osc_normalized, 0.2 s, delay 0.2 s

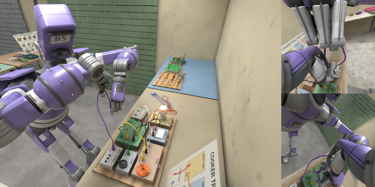R 374 -53 321, 10 17 -98, -50 86 10, 0, tips 17 40 106, 19 50 107, 6 45 63, -10 43 56. L 401 -47 234, -24 -15 -96, -53 85 0, 9, tips 18 -30 106, 18 -64 108, 7 -44 74, -10 -40 66. Base. Camera 744 -580 694, -30 81 -50, 94 35 1

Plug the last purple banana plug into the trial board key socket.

[0.000, 0.000, 0.000, 0.000, 0.000, 0.000, 1.00, 0.000, 0.000, 0.000, 0.000, 0.000, 0.000, 0.000, 0.000, 0.000, 0.000, 0.000, 0.000, 0.000, 0.000, 0.006, 0.000, 0.000, 0.000, 0.81, 0.000, -0.007, 0.000, -0.004, 0.009, 0.000, 0.000, 0.000, 0.000, 0.000, 0.000, 0.000, 0.000, 0.000, 0.000]
